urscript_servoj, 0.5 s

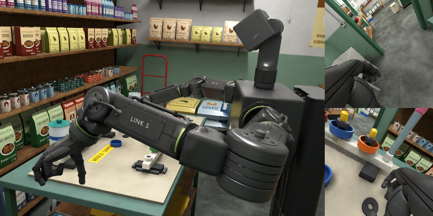R joints 85 57 -111 56 109 -29 10, 636 -469 47, 5 21 -98, 97 -24 0, 32, tips 13 9 91, 13 70 91, 5 37 62, -8 34 55, -18 33 50. L joints 126 76 -115 104 76 -68 41, 529 409 265, 0 0 -100, -98 -21 0, 69, tips 13 2 105, 20 -80 105, 5 -80 105, -8 -33 55, -18 -33 50. Torso joints 753. Base. Camera 243 923 598, 14 -95 -28, -99 -16 5
servoj([1.4802, 0.9941, -1.9440, 0.9795, 1.9017, -0.4983, 0.1808]) # right
rq_move(154) # right
set_thumb([0.013, 0.009, 0.091]) # right
set_index([0.013, 0.070, 0.091]) # right
set_middle([0.005, 0.037, 0.062]) # right
set_ring([-0.008, 0.034, 0.055]) # right
set_little([-0.018, 0.033, 0.050]) # right
servoj([2.1971, 1.3343, -2.0142, 1.8106, 1.3352, -1.1901, 0.7188]) # left
rq_move(36) # left
set_thumb([0.013, 0.002, 0.105]) # left
set_index([0.020, -0.080, 0.105]) # left
set_middle([0.005, -0.080, 0.105]) # left
set_ring([-0.008, -0.033, 0.055]) # left
set_little([-0.018, -0.033, 0.050]) # left
set_torso([0.753])
set_base([0.000, 0.000, 0.0000])

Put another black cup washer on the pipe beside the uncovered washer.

servoj([1.3598, 0.9488, -1.8768, 0.8900, 1.9662, -0.4511, 0.0875]) # right
set_thumb([0.013, 0.008, 0.091]) # right
set_little([-0.017, 0.033, 0.050]) # right
rq_move(37) # left
set_thumb([0.013, 0.001, 0.105]) # left
set_ring([-0.008, -0.034, 0.055]) # left
set_base([0.000, 0.000, 0.0002])
